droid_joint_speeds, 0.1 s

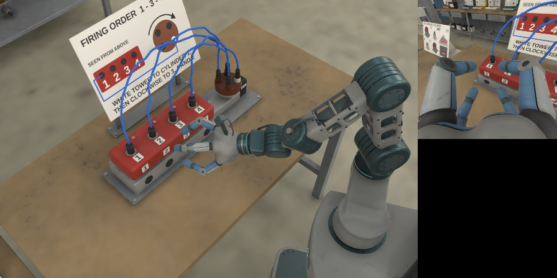R joints 94 -124 10 129 27 -24 158, 561 -41 242, 94 5 -35, -22 -70 -68, 68, tips 0 -43 157, 44 0 157, 0 44 157, -43 0 157. Torso joints 574. Base. Camera 274 655 1214, 19 -59 -78, -96 -28 -2

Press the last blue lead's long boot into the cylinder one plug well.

done
